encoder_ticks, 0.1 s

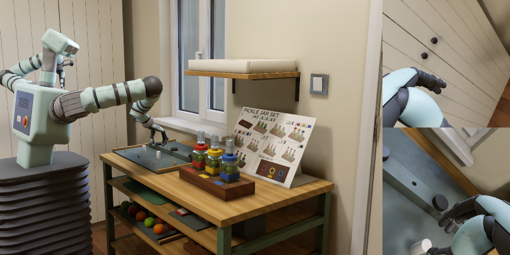R joints 106 53 -104 111 -149 82 -94, 540 -131 77, 0 -1 -100, 97 -26 0, 31, tips 13 18 104, 20 61 105, 5 62 105. L joints 125 127 -77 131 -161 155 -161, 305 469 346, 0 -1 -100, -41 -91 1, 81, tips 13 10 103, 18 -89 104, 3 -90 105. Torso joints 198. Base. Camera -505 -1668 525, 62 76 -19, 77 -63 -1
3255,2645,862,3316,349,2981,979,31,13,18,104,20,61,105,5,62,105,3466,3488,1173,3542,216,3816,220,81,13,10,103,18,-89,104,3,-90,105,198,0,0,2048

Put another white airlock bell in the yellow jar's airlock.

3250,2643,860,3314,344,2979,984,31,13,17,104,20,61,105,5,61,105,3466,3488,1173,3542,215,3816,220,81,13,10,103,18,-89,104,3,-90,105,198,0,0,2048
